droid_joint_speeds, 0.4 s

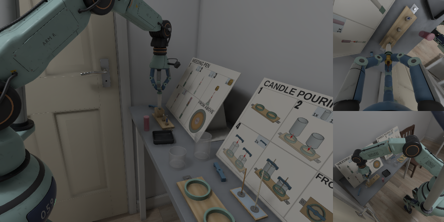R joints -51 39 67 -7 69 -149, 377 473 971, -1 0 -100, -92 -38 1, 12, tips 0 -14 146, 12 7 145, -12 7 146. Torso joints 235. Base. Camera 336 -452 1230, 7 92 -38, 100 -7 1

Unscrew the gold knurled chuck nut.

[0.00, 0.01, -0.02, 0.00, 0.01, -0.60, 1.00, 0.000, 0.000, 0.000, 0.000, 0.000, 0.000, 0.000, 0.000, 0.000, 0.000, 0.000, 0.000, 0.000]
